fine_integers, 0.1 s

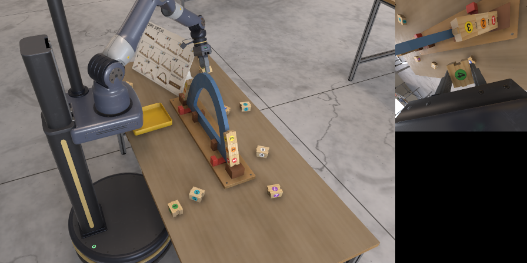R 547 134 234, 2 -49 -87, -3 87 -49, 43. Base. Camera -76 -1231 1170, 29 68 -67, 92 -39 1
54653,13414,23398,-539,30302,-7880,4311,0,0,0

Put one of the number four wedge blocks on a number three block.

53320,12768,25074,4220,28838,-8550,3357,-3,18,0
